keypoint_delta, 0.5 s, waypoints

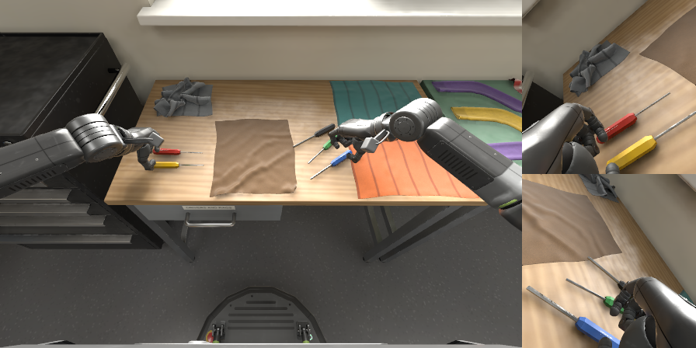R 235 520 424, 0 100 -1, -60 0 80, 17, tips 17 24 107, 17 69 108, 6 43 74, -10 40 66, -21 39 60. L -298 519 405, 0 100 0, 0 0 -100, 17, tips 17 -25 106, 17 -69 108, 6 -43 74, -10 -40 66, -21 -39 60. Base. Head 0 52. Camera 1337, 0 83 56, 100 0 0

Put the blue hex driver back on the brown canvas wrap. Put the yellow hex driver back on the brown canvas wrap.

R502536500503501499497500506t499500499i500500500m500500500r500500501l500500500 L499536496500500496499500505t500500500i500500500m500500499r500499500l500500500 E499500
